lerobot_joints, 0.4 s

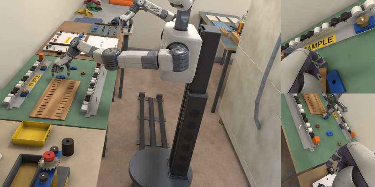R joints 102 107 -80 117 114 -78 -27, 355 -440 225, 0 0 -100, 77 64 0, 25, tips 15 19 124, 15 75 125, 6 43 74, -10 40 66, -21 39 59. L joints 77 -11 -84 39 39 -76 79, 713 -68 21, 0 0 -100, -93 -38 0, 53, tips 15 0 124, 15 -93 125, 6 -43 74, -10 -40 66, -21 -39 60. Torso joints 673. Base. Camera 301 1512 813, -5 -88 -48, -99 -1 12
{"right_j1.pos": 102.3, "right_j2.pos": 107.4, "right_j3.pos": -79.7, "right_j4.pos": 117.3, "right_j5.pos": 114.4, "right_j6.pos": -78.4, "right_j7.pos": -27.4, "right_grip.pos": 26, "right_thumb_x.pos": 14.6, "right_thumb_y.pos": 19.4, "right_thumb_z.pos": 124.0, "right_index_x.pos": 15.3, "right_index_y.pos": 74.8, "right_index_z.pos": 125.3, "right_middle_x.pos": 6.3, "right_middle_y.pos": 43.3, "right_middle_z.pos": 73.9, "right_ring_x.pos": -9.8, "right_ring_y.pos": 40.5, "right_ring_z.pos": 66.0, "right_little_x.pos": -21.2, "right_little_y.pos": 38.7, "right_little_z.pos": 59.2, "left_j1.pos": 77.3, "left_j2.pos": -11.1, "left_j3.pos": -84.0, "left_j4.pos": 39.4, "left_j5.pos": 39.5, "left_j6.pos": -76.0, "left_j7.pos": 78.6, "left_grip.pos": 55, "left_thumb_x.pos": 15.1, "left_thumb_y.pos": -0.3, "left_thumb_z.pos": 124.2, "left_index_x.pos": 15.2, "left_index_y.pos": -92.9, "left_index_z.pos": 125.2, "left_middle_x.pos": 6.4, "left_middle_y.pos": -43.4, "left_middle_z.pos": 74.5, "left_ring_x.pos": -9.7, "left_ring_y.pos": -40.4, "left_ring_z.pos": 65.9, "left_little_x.pos": -21.1, "left_little_y.pos": -39.0, "left_little_z.pos": 59.8, "t1.pos": 673.2, "forward.pos": 0.0, "left.pos": 0.0, "turn_left.pos": 0.0}

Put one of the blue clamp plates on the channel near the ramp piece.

{"right_j1.pos": 102.3, "right_j2.pos": 107.4, "right_j3.pos": -79.7, "right_j4.pos": 117.4, "right_j5.pos": 114.4, "right_j6.pos": -78.4, "right_j7.pos": -27.4, "right_grip.pos": 26, "right_thumb_x.pos": 14.3, "right_thumb_y.pos": 20.0, "right_thumb_z.pos": 124.8, "right_index_x.pos": 15.3, "right_index_y.pos": 74.7, "right_index_z.pos": 125.3, "right_middle_x.pos": 6.3, "right_middle_y.pos": 43.7, "right_middle_z.pos": 73.7, "right_ring_x.pos": -9.9, "right_ring_y.pos": 40.5, "right_ring_z.pos": 66.2, "right_little_x.pos": -20.8, "right_little_y.pos": 38.8, "right_little_z.pos": 59.2, "left_j1.pos": 76.1, "left_j2.pos": -11.5, "left_j3.pos": -84.4, "left_j4.pos": 38.3, "left_j5.pos": 38.7, "left_j6.pos": -74.8, "left_j7.pos": 78.9, "left_grip.pos": 42, "left_thumb_x.pos": 15.1, "left_thumb_y.pos": -9.2, "left_thumb_z.pos": 124.2, "left_index_x.pos": 15.2, "left_index_y.pos": -82.5, "left_index_z.pos": 125.2, "left_middle_x.pos": 6.3, "left_middle_y.pos": -43.4, "left_middle_z.pos": 74.6, "left_ring_x.pos": -9.8, "left_ring_y.pos": -40.6, "left_ring_z.pos": 65.4, "left_little_x.pos": -20.8, "left_little_y.pos": -39.0, "left_little_z.pos": 59.8, "t1.pos": 673.2, "forward.pos": 0.0, "left.pos": 0.0, "turn_left.pos": 0.0}
